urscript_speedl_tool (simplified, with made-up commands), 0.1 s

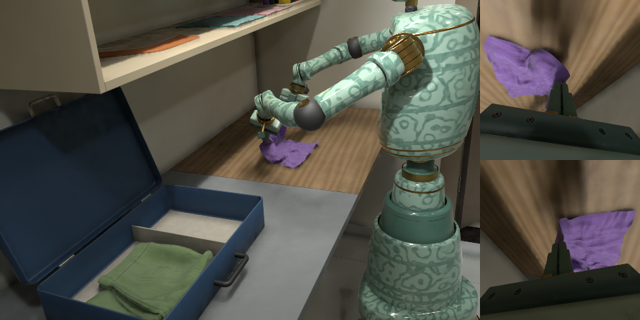R 146 638 1892, -36 93 -10, 87 30 -40, 1. L 44 636 1688, -4 82 57, -87 -31 38, 2. Base. Camera 748, -3 39 92, 100 9 0

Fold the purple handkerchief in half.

right: speedl(in_tool([-0.007, 0.128, -0.025, 0.19, 0.00, -0.06]), a=5)
right: rq_move(255)
left: speedl(in_tool([-0.016, -0.124, -0.017, -0.21, 0.02, 0.06]), a=5)
left: rq_move(255)
set_base([0.000, 0.000, 0.00])
